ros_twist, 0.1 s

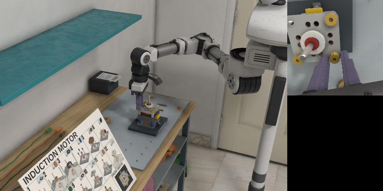R 651 41 941, 0 0 -100, -14 99 0, 21. Base. Camera 102 1380 1733, 33 -83 -46, -93 -38 2

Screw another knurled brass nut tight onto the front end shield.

twist: {linear: {x: -0.005, y: -0.002, z: 0.003}, angular: {x: 0.01, y: -0.04, z: 2.15}}
gripper: {position: 0.021}
cmd_vel: {linear: {x: 0.000, y: 0.000}, angular: {z: 0.00}}
